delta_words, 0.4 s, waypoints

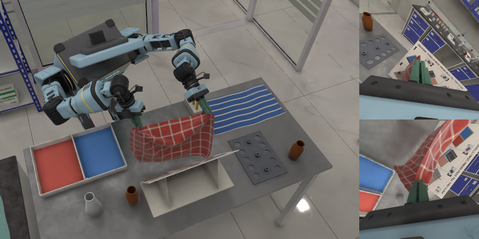R -131 1168 881, 31 93 -19, 89 -36 -28, 3. L 171 1168 966, 54 45 -72, -62 -36 -69, 3. Base. Camera 2361, 3 79 62, 100 -4 0

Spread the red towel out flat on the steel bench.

R right 9 up 9 near 78 tipnear 8 ccw 1 tipright 6 open 2 L right 31 up 7 near 23 tipnear 10 ccw 12 tipright 1 open 3 B500500500
